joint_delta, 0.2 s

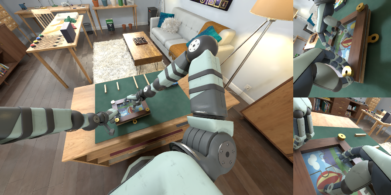R joints 128 35 11 119 -13 7 -36, 467 -139 46, -12 42 -90, 95 32 3, 62, tips 13 3 104, 20 76 105, 5 79 106, -8 34 55. L joints 134 -3 29 119 -3 14 -36, 422 -31 59, 0 -1 -100, -59 80 -1, 16, tips 12 -25 104, 22 -56 105, 5 -53 104, -8 -34 50. Torso joints 674. Base. Head -34 52. Camera 113 -43 600, 51 -34 -79, -56 -83 0

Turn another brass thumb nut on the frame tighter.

R489492502490508488511502t500500500i500500500m497503501r500501500 L481522476463426409350485t505469484i496518493m500512495r500499498 B500500500
